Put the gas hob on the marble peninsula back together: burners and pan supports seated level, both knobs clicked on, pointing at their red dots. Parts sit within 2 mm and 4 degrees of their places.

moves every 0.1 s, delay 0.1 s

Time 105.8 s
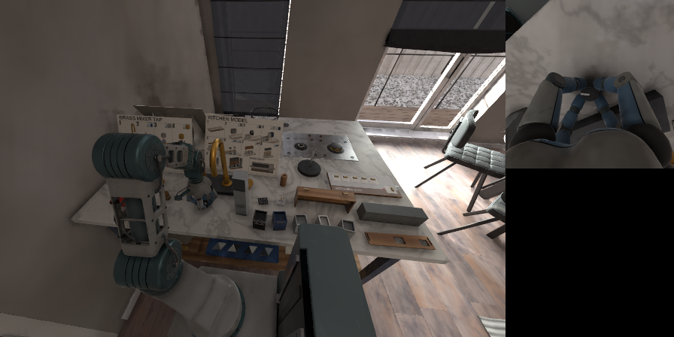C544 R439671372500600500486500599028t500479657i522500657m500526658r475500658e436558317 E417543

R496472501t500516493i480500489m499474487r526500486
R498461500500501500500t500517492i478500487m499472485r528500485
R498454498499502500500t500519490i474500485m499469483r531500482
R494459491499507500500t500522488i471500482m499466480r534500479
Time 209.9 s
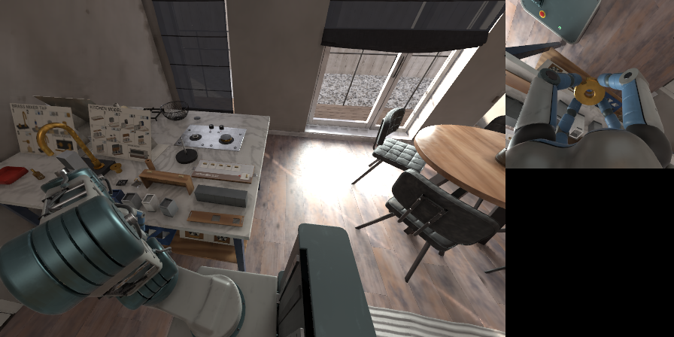C544 R398645317500600500403500526048t500468657i532500657m500534657r466500657e449555271 E417543

Ri468501483m496465482r535501482 B484499540
R500500499i468501483m496465482r535501482 B481499545
Ri468501483m496465482r535501482 B479499549
Ri468501483m496465482r535501482 B478499554
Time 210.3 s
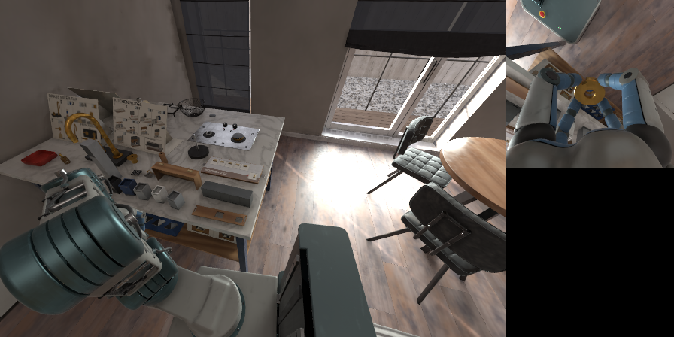C544 R398645317500600500403500526048t500468657i532500657m500534657r466500657e448555271 E417543

Ri468501483m496465482r535501482 B476499560
Ri468501483m496465482r535501482 B473498565
R500499500i468501483m496465482r535501482 B471498569
Ri468501483m496465482r535501482 B470498571
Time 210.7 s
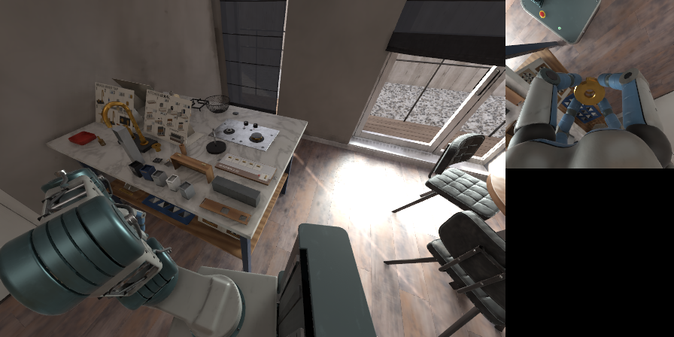C544 R398645316500600500403500526048t500468657i532500657m500534657r466500657e449555270 E417543

Ri468501483m496465482r535501482 B469498573
Ri468501483m496465482r535501482 B468498577
Ri468501483m496465482r535501482 B467497579
Ri468501483m496465482r535501482 B467497581
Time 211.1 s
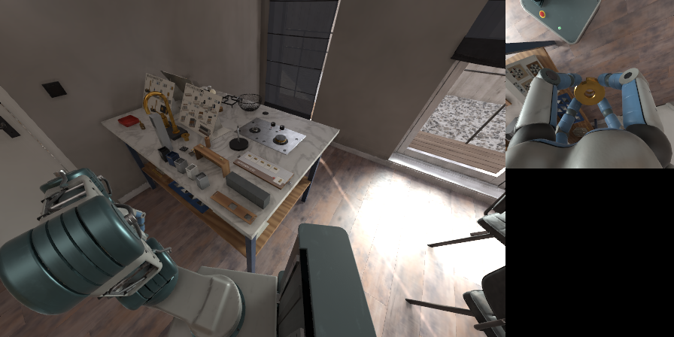C544 R397645317500600500403500526048t500468657i532500657m500534657r466500657e450555270 E417543

Ri468501483m496465482r535501482 B467497580
R500500500i468501483m496465482r535501482 B466497579
Ri468501483m496465482r535501482 B466497580
Ri468501483m496465482r535501482 B466497580
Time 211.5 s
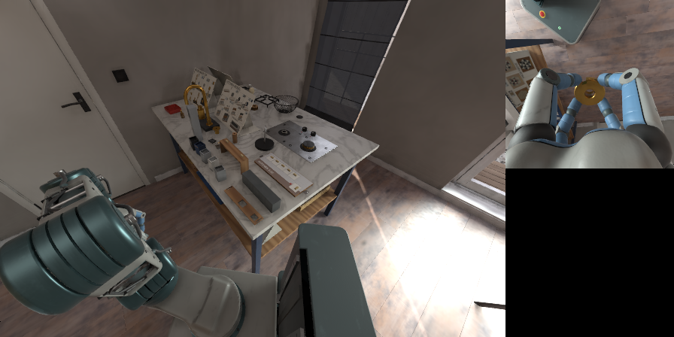C544 R397645316500600500403500526048t500468657i532500657m500534657r466500657e448555271 E417543

Ri468501483m496465482r535501482 B467497578
Ri468501483m496465482r535501482 B468497576
Ri468501483m496465482r535501482 B469497573
Ri468501483m496465482r535501482 B470497570
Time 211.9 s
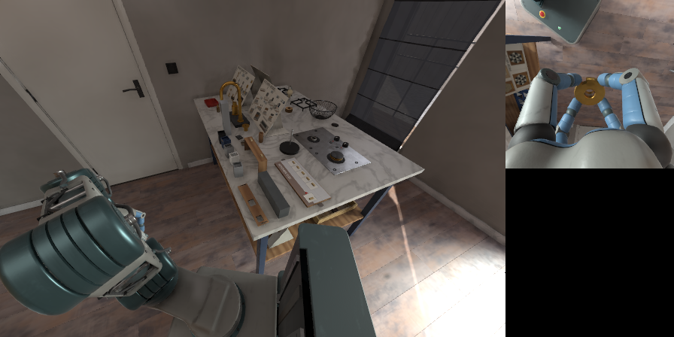C544 R397645316500600500403500526048t500468657i532500657m500534657r466500657e449555270 E417543

Ri468501484m496465482r535501482 B472498566
Ri468501484m496465482r535501482 B473498563
Rm496465482r535501482 B475498560
Rm496465482r535501482 B477498556
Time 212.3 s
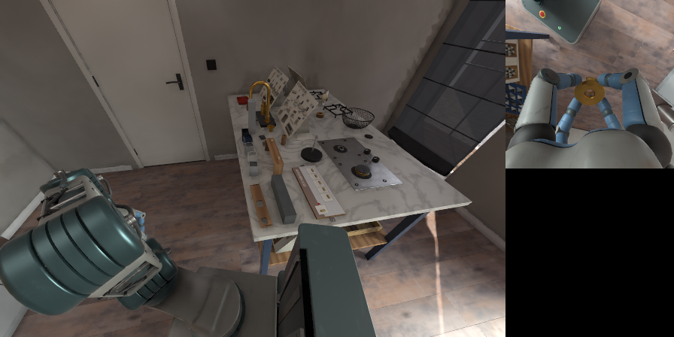C544 R397645316500600500403500526048t500468657i532500657m500534657r466500657e448555271 E417543

Rm496465482r535501482 B479498549
R500500501m496465482r535501482 B482498544
Rm496465482r535501482 B484499539
Rm496465482r535501482 B486499533
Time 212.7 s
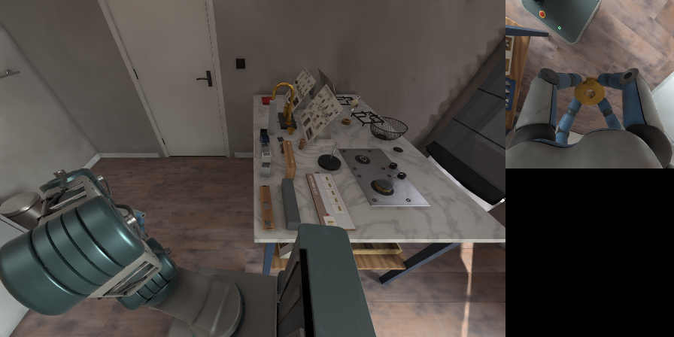C544 R397645316500600500403500526048t500468657i532500657m500534657r466500657e447555271 E417543

Rm496465482r535501482 B489499528
Rm496465482r535501482 B492499522
Rm496465482r535501482 B494499516
R500500501m496465482r535501482 B497499510
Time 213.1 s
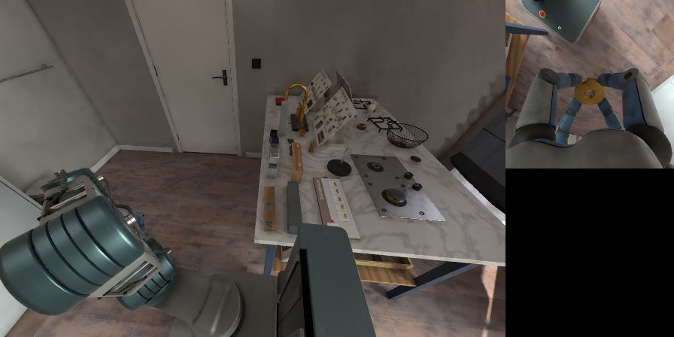C544 R397645316500600500403500526048t500468657i532500657m500534657r466500657e448555271 E417543

Rm496465482r535501482
Rm496465482r535501482
Rm496465482r535501482
Rm496465482r535501482
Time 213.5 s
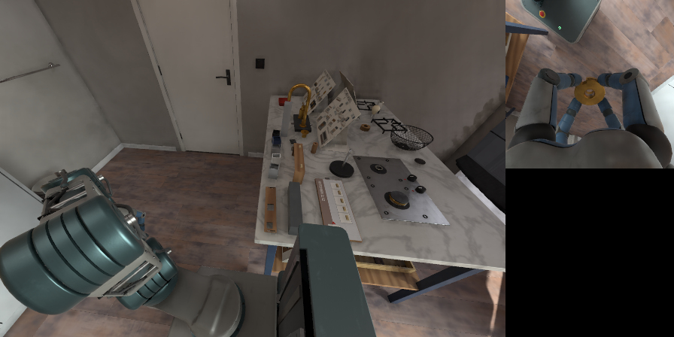C544 R397645317500600500403500526048t500468657i532500657m500534657r466500657e448555271 E417543

Rm496465482r535501482
Rm496465482r535501482
Rt499522491m496465482r535501482
Rt499522491m496465482r535501482
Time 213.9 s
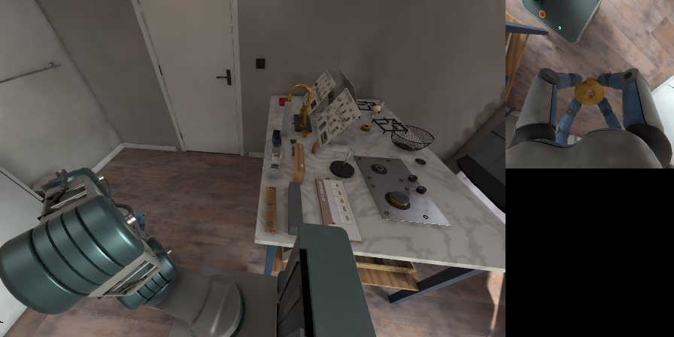C544 R397645317500600500403500526048t500468657i532500657m500534657r466500657e448555271 E417543

Rm496465482r535501482
Rm496465482r535501482
Rm496465482r535501482 B500500500
Rm496465482r535501482 B498500500
Rm496465482 B494500500
Rm495465482 B490500499
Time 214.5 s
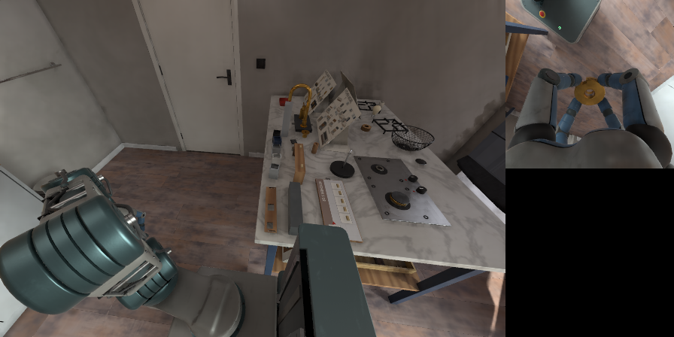C544 R398645317500600500403500526048t500468657i532500657m500534657r466500657e448555271 E417543

Rm495465482 B486500497
Rm495465482 B481500496
Rm495465482 B477500495
Rt499522491m495465482 B473500494
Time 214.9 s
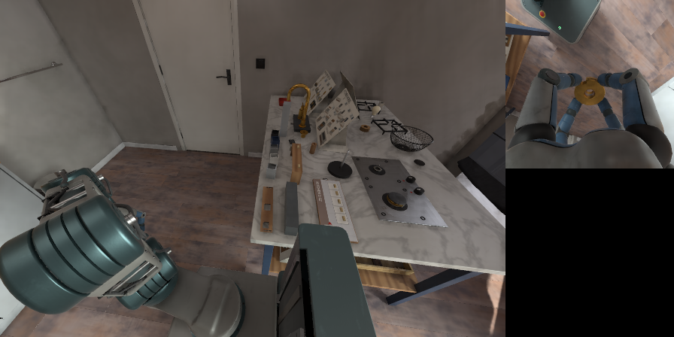C544 R398645317500600500403500526048t500468657i532500657m500534657r466500657e448555271 E417543

Rt499522491m495465482 B469501493
Rt499522491m495465482 B465501493
Rm495465482 B461501494
Rm495465482 B458501496
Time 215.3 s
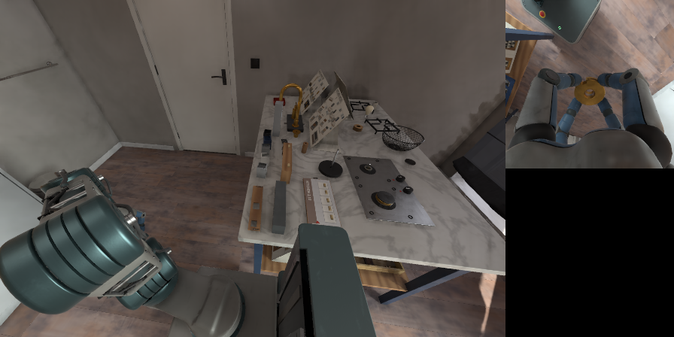C544 R397645317500600500403500526048t500468657i532500657m500534657r466500657e450555271 E417543

Rt499522491m495465482 B454501496
Rt499522491m495465482 B451501497
Rt499522491m495465482 B448502497
Rt499522491m495465482 B445502498
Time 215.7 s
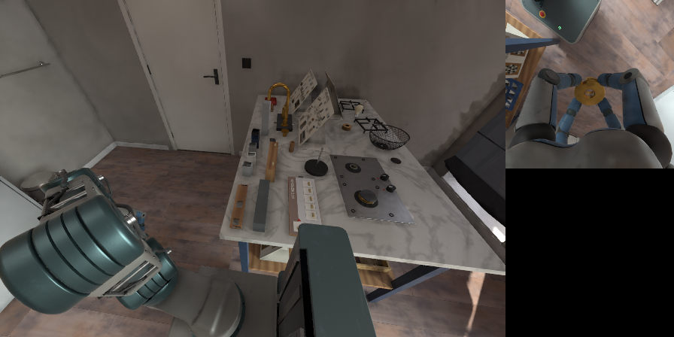C544 R397645317500600500403500526048t500468657i532500657m500534657r466500657e448555271 E417543

Rt499522491m495465482 B442501501
Rt499522491m495465482 B439501503
Rt499522491m495465482 B437501501
Rt499522491m495465482 B435501501
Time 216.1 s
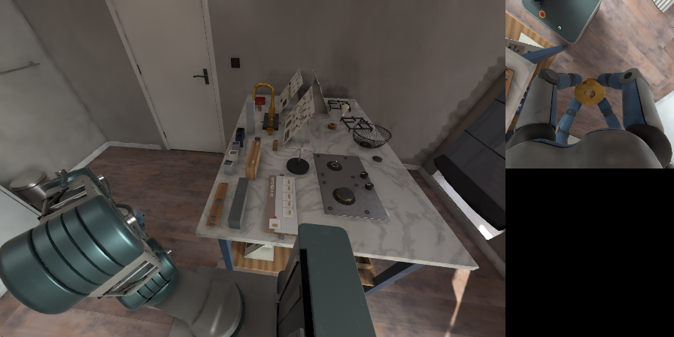C544 R397645317500600500403500526048t500468657i532500657m500534657r466500657e448555271 E417543

Rt499522491m495465482 B433501502
Rt499522491m495465482 B432501503
Rt499522491m495465482 B430501503
Rt499522491m495465482 B429501504
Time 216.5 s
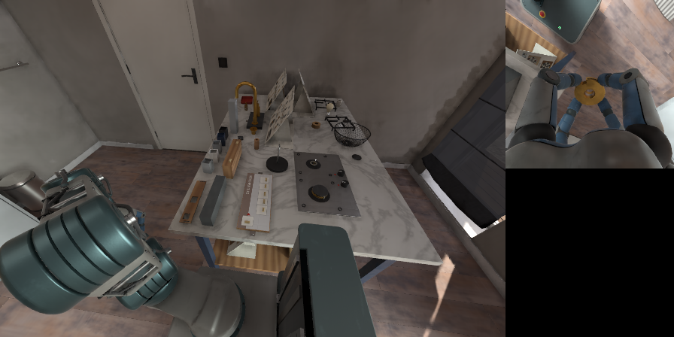C544 R397645317500600500403500526048t500468657i532500657m500534657r466500657e447555271 E417543

Rt499522491m495465482 B428500504
Rt499522491m495465482 B428500503
Rt499522491i469500484m495465482 B427500501
Rt499522491m495465482 B427500501
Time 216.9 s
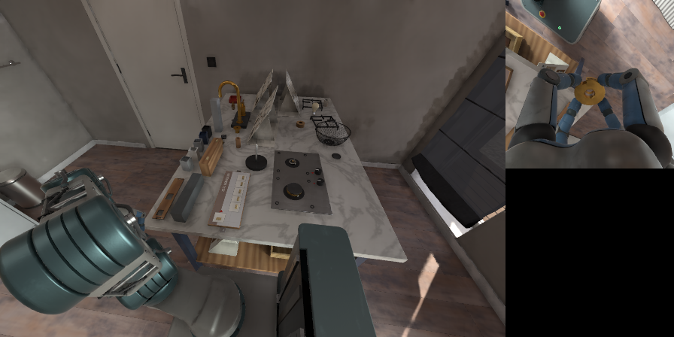C544 R397645317500600500403500526048t500468657i532500657m500534657r466500657e448555271 E417543

Rt499522491m495465482 B427500502
Rt499522491m495465482 B428500501
Rt499522491m495465482 B429500501
Rt499522491m495465482 B429500501
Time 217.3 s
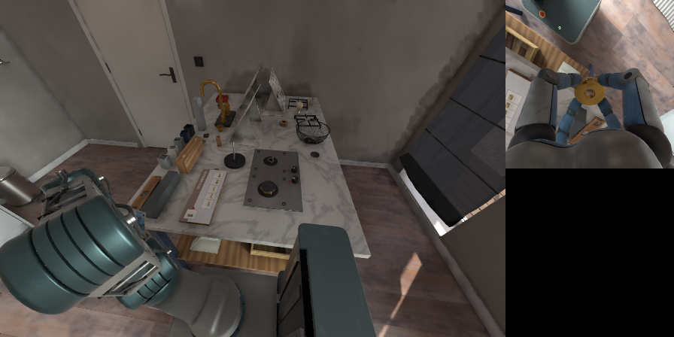C544 R397645317500600500403500526048t500468657i532500657m500534657r466500657e451555271 E417543

Rt499522491m495465482 B430500501
Rt499522491m495465482 B432500501
Rt499522491m495465482 B434500501
Rt499522491m495465482 B436500501
